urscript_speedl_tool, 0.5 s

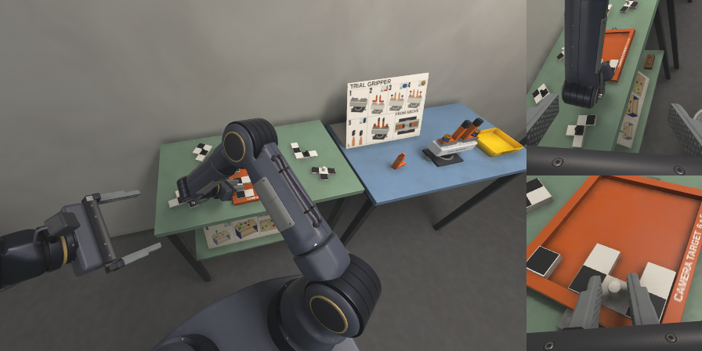R -96 690 504, 57 63 53, 68 0 -73, 25. L -249 412 210, 52 59 62, 45 43 -79, 110. Camera 1527, 0 78 62, 100 0 0

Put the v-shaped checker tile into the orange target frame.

speedl(in_tool([0.135, 0.021, 0.007, 0.03, -0.02, -0.03]), a=5) # right
rq_move(163) # right
speedl(in_tool([0.000, 0.000, 0.000, 0.00, 0.00, 0.00]), a=5) # left
rq_move(0) # left
